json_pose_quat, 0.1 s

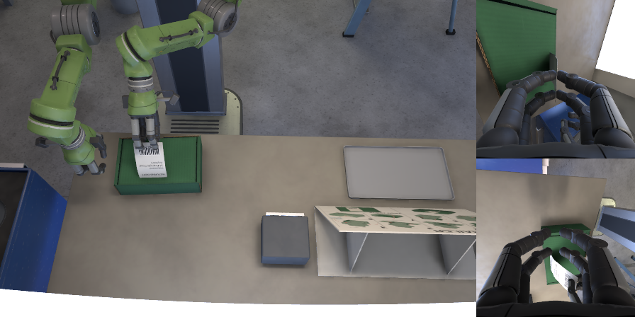R 562 -144 989, -14 -1 -99, -99 -5 14, 12, tips 18 -14 147, 18 14 146, -18 14 147, -18 -14 147. L 514 -16 981, 62 3 -79, 79 4 62, 0, tips 19 7 142, 18 -6 142, -18 -5 142, -18 7 143. Base. Camera 1014 228 1898, -45 -1 -89, -2 100 0
{"right": {"position": [0.562, -0.144, 0.989], "rotation": [0.049, 0.722, -0.689, -0.047], "gripper": 0.012, "thumb": [0.018, -0.014, 0.147], "index": [0.018, 0.014, 0.146], "middle": [-0.018, 0.014, 0.147], "ring": [-0.018, -0.014, 0.147]}, "left": {"position": [0.514, -0.016, 0.981], "rotation": [0.225, 0.652, 0.685, 0.236], "gripper": 0.000, "thumb": [0.019, 0.007, 0.142], "index": [0.018, -0.006, 0.142], "middle": [-0.018, -0.005, 0.142], "ring": [-0.018, 0.007, 0.143]}, "base": [0.000, 0.000, 0.000]}

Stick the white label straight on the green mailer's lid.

{"right": {"position": [0.562, -0.127, 0.982], "rotation": [0.070, 0.720, -0.687, -0.064], "gripper": 0.005, "thumb": [0.018, -0.010, 0.145], "index": [0.018, 0.010, 0.144], "middle": [-0.018, 0.009, 0.145], "ring": [-0.018, -0.009, 0.145]}, "left": {"position": [0.505, -0.016, 0.964], "thumb": [0.019, 0.001, 0.139], "index": [0.018, 0.001, 0.140], "middle": [-0.018, 0.003, 0.139], "ring": [-0.018, -0.001, 0.139]}}
